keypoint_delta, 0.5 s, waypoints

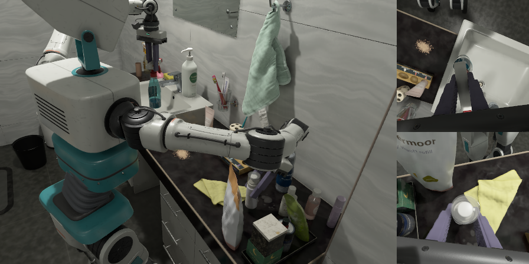R 209 677 727, -45 88 -13, -19 4 98, 41. L -192 424 1240, 0 100 -1, -88 0 48, 21. Base. Camera 778, 2 52 85, 100 -3 0

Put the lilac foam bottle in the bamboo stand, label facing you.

R459454570506513531572524515 L500500500504499498496499502 B500500500
